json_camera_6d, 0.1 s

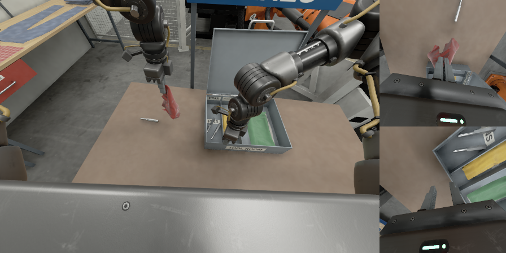R 160 52 558, -1 53 85, 41 -77 48, 33. L -102 -143 497, 0 53 85, 19 -83 52, 2. Base. Head 2 58. Camera 1493, 0 -53 -85
{"right": {"position": [0.160, 0.052, 0.558], "rotation": [-0.912, -0.352, 0.209, 0.410, -0.773, 0.484], "gripper": 0.033}, "left": {"position": [-0.102, -0.143, 0.497], "rotation": [-0.982, -0.161, 0.098, 0.188, -0.832, 0.521], "gripper": 0.002}, "base": [0.000, 0.000, 0.000], "head": [0.036, 1.013]}

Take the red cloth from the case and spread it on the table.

{"right": {"position": [0.160, 0.052, 0.558], "rotation": [-0.912, -0.353, 0.209, 0.410, -0.773, 0.484], "gripper": 0.033}, "left": {"position": [-0.102, -0.143, 0.497], "rotation": [-0.982, -0.160, 0.097, 0.188, -0.832, 0.521], "gripper": 0.000}, "base": [0.000, 0.000, 0.000], "head": [0.038, 1.013]}
